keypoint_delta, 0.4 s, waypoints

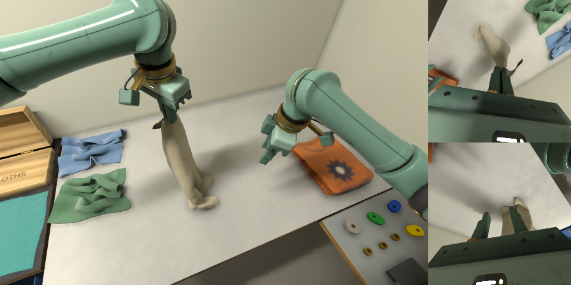R 137 422 336, -21 97 9, -29 3 -96, 42. L -103 318 359, 0 99 12, -81 -7 58, 3. Base. Head -6 49. Camera 1458, 0 75 66, 100 0 0

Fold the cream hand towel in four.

R529513486501497507487497512 L507477517491495515478499515 B500500500
